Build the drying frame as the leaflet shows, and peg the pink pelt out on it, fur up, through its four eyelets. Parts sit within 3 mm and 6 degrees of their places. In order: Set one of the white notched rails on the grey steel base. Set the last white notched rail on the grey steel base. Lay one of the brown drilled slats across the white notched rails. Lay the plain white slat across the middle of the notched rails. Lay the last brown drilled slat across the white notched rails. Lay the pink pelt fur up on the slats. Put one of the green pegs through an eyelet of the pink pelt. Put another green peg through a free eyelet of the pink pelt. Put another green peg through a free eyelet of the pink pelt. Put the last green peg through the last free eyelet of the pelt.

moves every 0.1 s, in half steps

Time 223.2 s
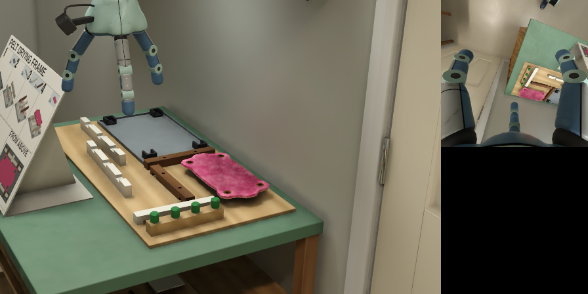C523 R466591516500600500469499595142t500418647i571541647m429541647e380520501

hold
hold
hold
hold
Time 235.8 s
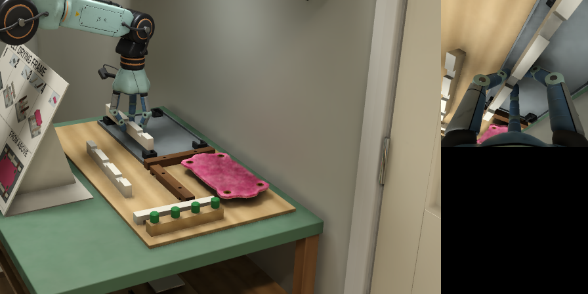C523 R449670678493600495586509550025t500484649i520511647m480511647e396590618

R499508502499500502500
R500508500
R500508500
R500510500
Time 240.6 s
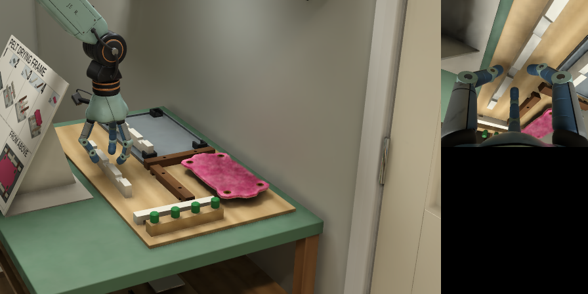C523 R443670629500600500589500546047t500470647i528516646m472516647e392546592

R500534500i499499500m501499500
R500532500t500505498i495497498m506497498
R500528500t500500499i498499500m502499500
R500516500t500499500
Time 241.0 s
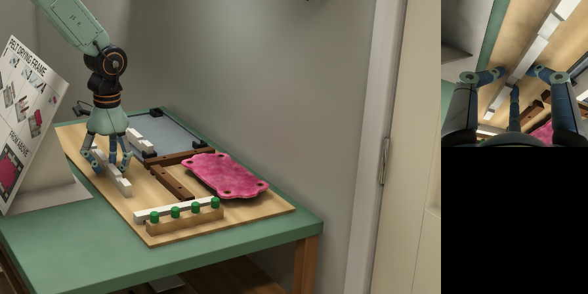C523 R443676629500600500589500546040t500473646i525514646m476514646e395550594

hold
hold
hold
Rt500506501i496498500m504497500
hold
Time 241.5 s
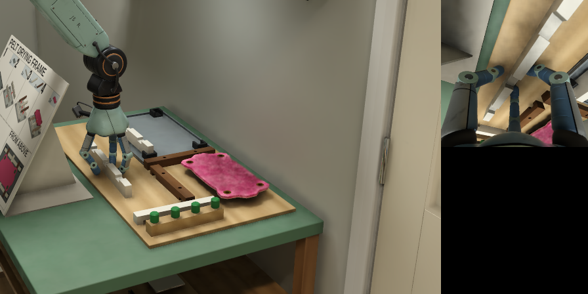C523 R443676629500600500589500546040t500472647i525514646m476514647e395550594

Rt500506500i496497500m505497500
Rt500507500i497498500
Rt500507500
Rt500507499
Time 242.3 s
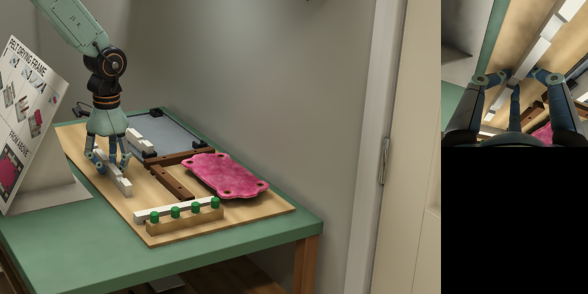C523 R443676629500600500589500546026t500485648i520513647m480513647e395550594

Ri498495500m500495499
Ri498493499m501494499
R500500500i498492498m501492499
R500486500
R500466500
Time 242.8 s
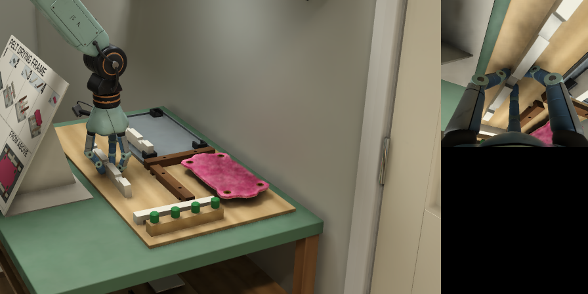C523 R443675629500600500589500546025t500483649i520511647m480510647e394550594

R500440500
R500422500
R500416500
R500420500
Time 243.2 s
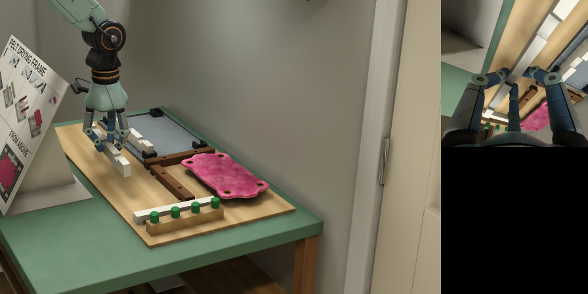C523 R443660629500600500589500546025t500482649i519510647m480510647e389541590

R500436500
R500456500
R500476500
R500492500498500499500
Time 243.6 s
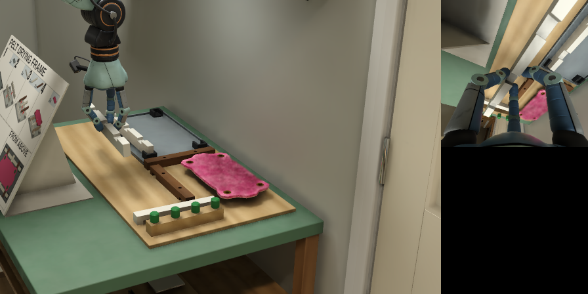C523 R443649629500600500589500546025t500482649i519510647m480510647e385537587

hold
hold
hold
B504505500
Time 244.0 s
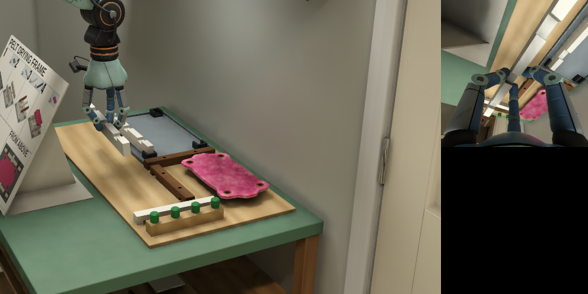C523 R443650629500600500589500546025t500482649i519510647m480510647e385537587

B510513500
B515521500
B516524500
B514521500
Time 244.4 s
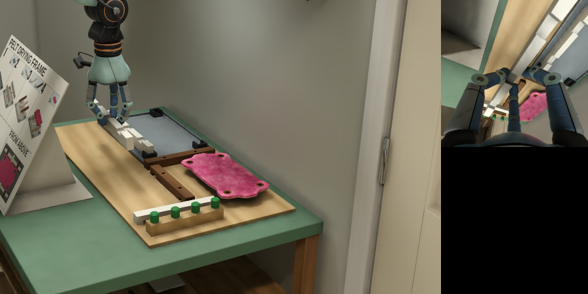C523 R444650639500600500589500546025t500482649i519510647m480510647e386537597

B509513500
hold
hold
hold
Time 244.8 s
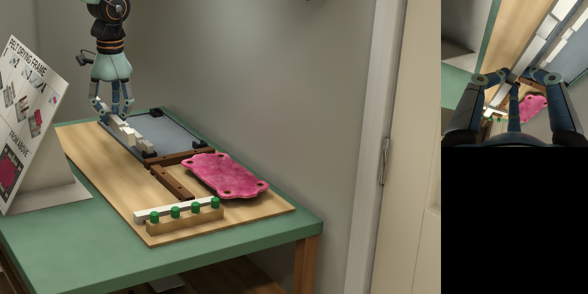C523 R444650643500600499589500546025t500482649i519510647m480510647e386537601

hold
hold
hold
hold
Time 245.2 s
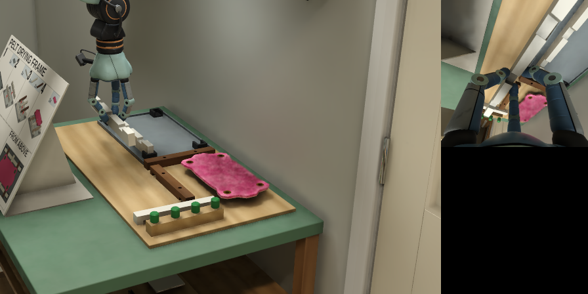C523 R444650643500600500589500546025t500482649i519510647m480510647e386537601

R504500505500494500500
R507502512499486502500
R512504518499478502500
R514504522499470502500
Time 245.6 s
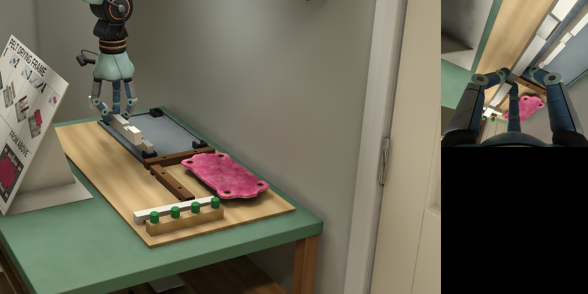C523 R445650645500600499584501554025t500482649i519510647m480510647e387539602

R515504524499466502500
R515502524499464502500
R513502523499464502500
R514504522497464501500
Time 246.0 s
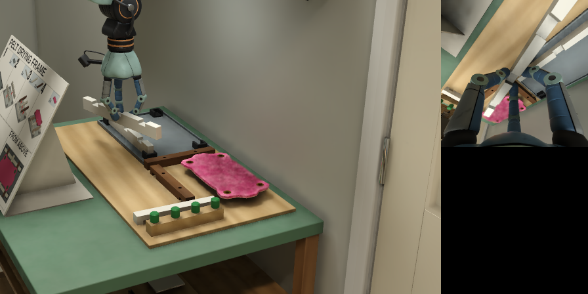C523 R448651650498600498566503575025t500482649i519510647m480510647e390543606

R515504520497464501500
R513504521499464502500
R511504519497464501500
R511504519497464501500
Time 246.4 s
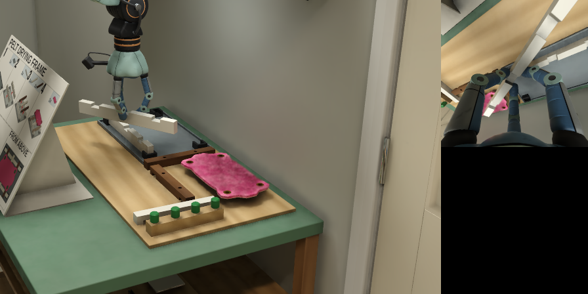C523 R451652654499600496543505590025t500482649i519510647m480510647e392548609

R511504519497464501500
R512502518497464501500
R510502517497464501500
R510502517497464501500
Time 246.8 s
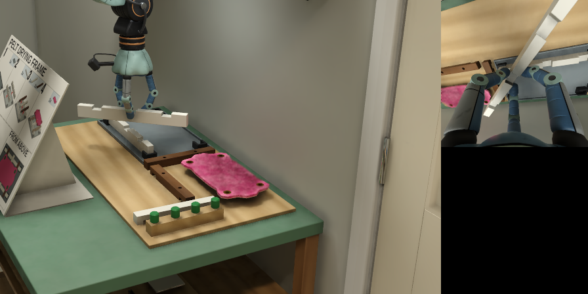C523 R454652659499600493516507598025t500482649i519510647m480510647e394552612

R510504517497464501500
R512504518497464501500
R510502517497464498500
R509502518497464498500
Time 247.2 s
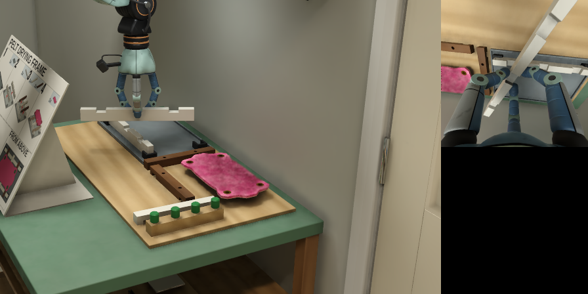C523 R456653662501600491488509599025t500482649i519510647m480510647e395557615

R509502518498464499500
R510504517497464501500
R512502515497464498500
R509502516497464498500
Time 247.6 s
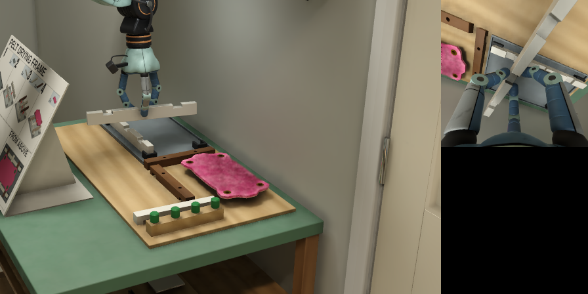C523 R459654666505599490461511592025t500482649i519510647m480510647e395560618

R508504517497464498500
R509504516497464498500
R510502517498464499500
R510502517498464499500
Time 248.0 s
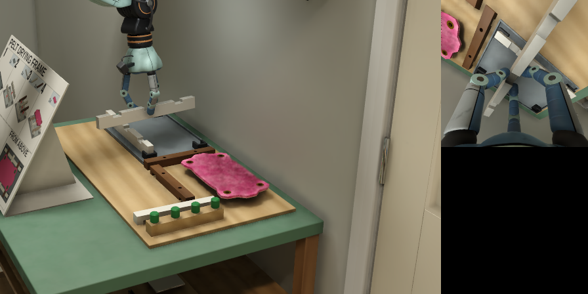C523 R461655670509599490438513577025t500482649i519510647m480510647e396563620

R510502514497464498500
R509502516498464496500
R510502517499464497500
R510502517499464497500
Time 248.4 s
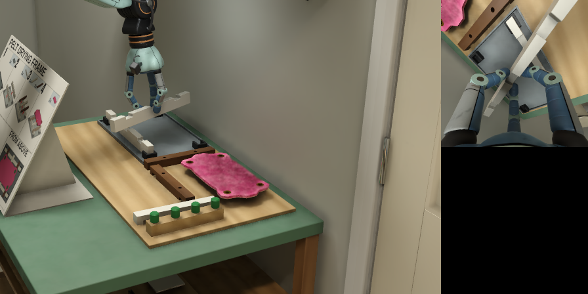C523 R463655673513599491419516557025t500482649i519510647m480510647e396565621

R510504517498464496500
R509504518498464496500
R510502517499464497500
R510502517499464497500
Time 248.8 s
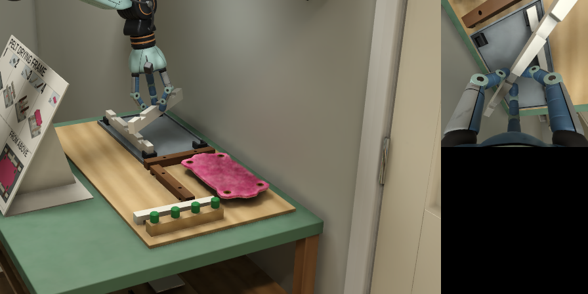C523 R465656677517598494407518532025t500482649i519510647m480510647e396567623

R510502517499464497500
R512504518499464497500
R512504518499464497500
R512504518499464497500
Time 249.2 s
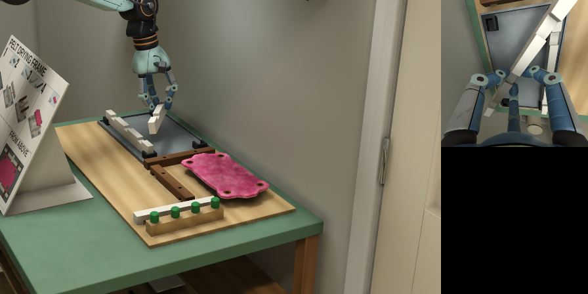C523 R468657681520598499402520505025t500482649i519510647m480510647e396570623

R514502519501464496500
R514502519501464496500
R513504521501462496500
R514504522499462497500
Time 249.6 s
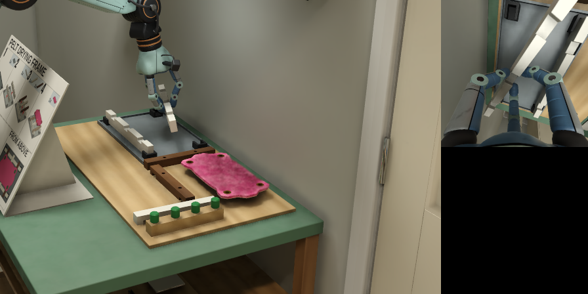C523 R471658686522597505405522478025t500482649i519510647m480510647e397572624

R516506523501464498500
R515510524502466497500
R517520526502472497500
R517534526501480498500
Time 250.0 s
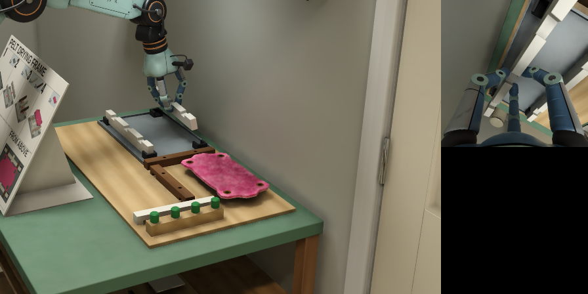C523 R474660691521597511414524455025t500482649i519510647m480510647e399580625

R512540518
R504536508
R500520500
hold
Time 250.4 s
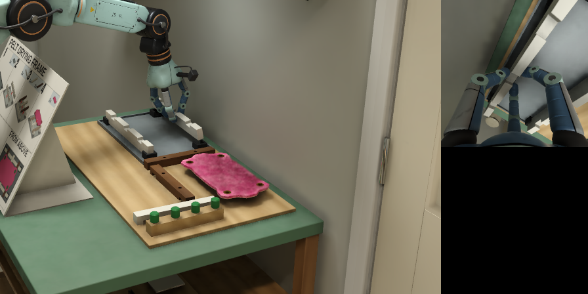C523 R475668694521597512416524452025t500482649i519510647m480510647e401589627

hold
hold
hold
hold
R500500500500498500500
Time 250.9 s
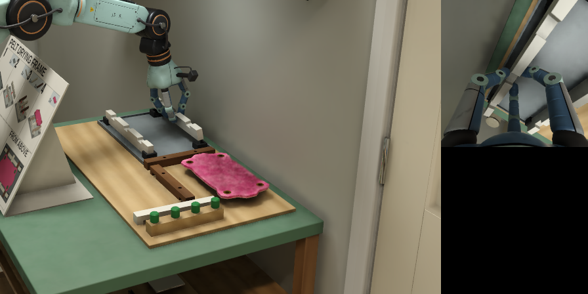C523 R475668694521597512416524452025t500482649i519510647m480510647e401588627

hold
hold
hold
R500504500499500502500
R500508500498498503500
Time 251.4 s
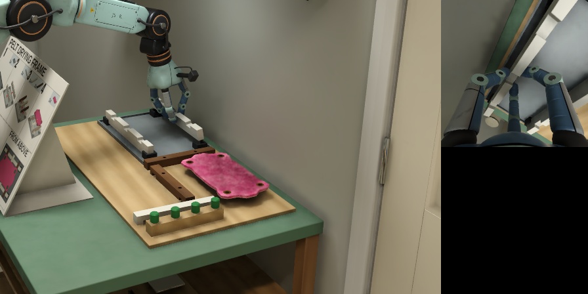C523 R475668694520597512416524451025t500482649i519510647m480510647e401590627

R502508501
R502508501499500502500
R502508501
R502510501
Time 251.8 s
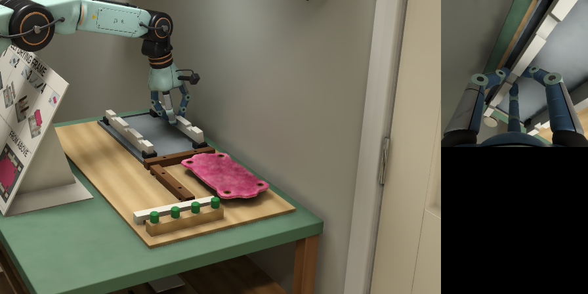C523 R476670694519598511416522450025t500482649i519510647m480510647e402595627

R502510501
R500510500
R502510501
R502512501
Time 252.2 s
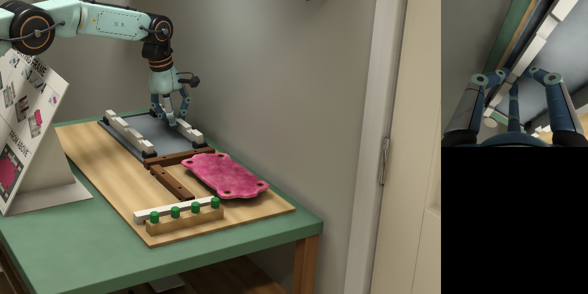C523 R476672694519598511416522450025t500482649i519510647m480509647e402597628

hold
hold
hold
Rt500504499i501501500m500501500
R502502501t500501500i500501500m500501500
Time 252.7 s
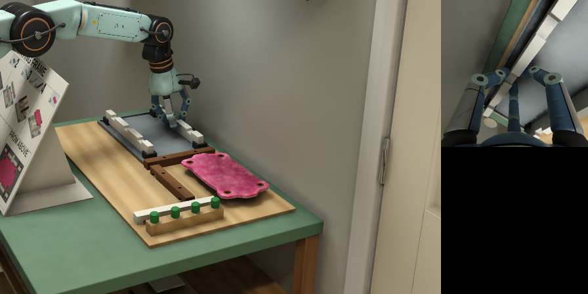C523 R476673694519598511416522450025t500482649i519510646m480509647e402597628

Rt500498500i502501500m498501500
Rt500496500i504501500m496501500
Rt500486498i510504500m490505500
Rt500481497i514508500m486508500
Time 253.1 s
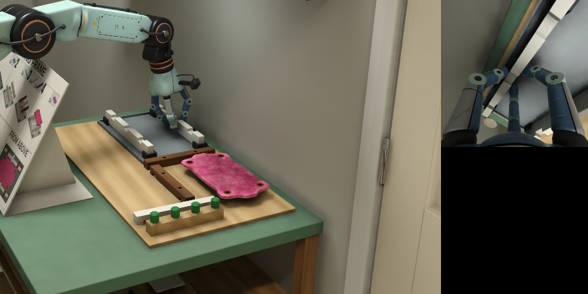C523 R476673694519598511416522450034t500476649i522512646m477512647e402598628

Rt500487498i509506500m492506500
Rt500495499i504503500m497503500
hold
Rt500501500i499500500m501500500
R500496500t500501500
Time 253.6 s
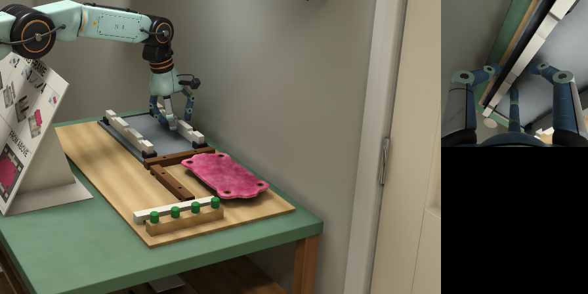C523 R476673694519598511416522450055t500464647i531518647m469518647e402598628

R500490500
R500480500
R498468499
R499460494500508500500
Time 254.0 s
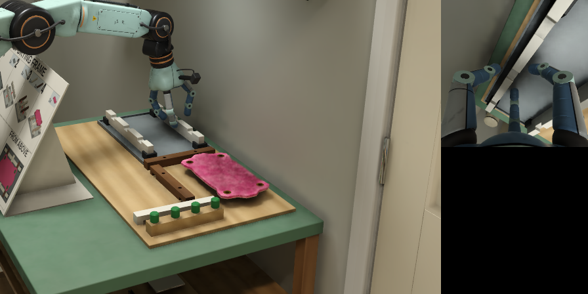C523 R476668694519598511416522450055t500465647i530518647m469518647e402595627

R500458486499522502500
R501466474499532502500
R502482465499536502500
R501494460499536502500
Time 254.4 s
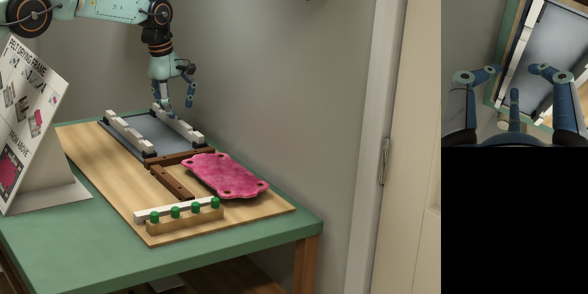C523 R476661689520598507407521469055t500465647i530518647m469518647e401586626

R502498458499538504500
R501498460499538504500
R501500462499536502500
R502500465499536502500
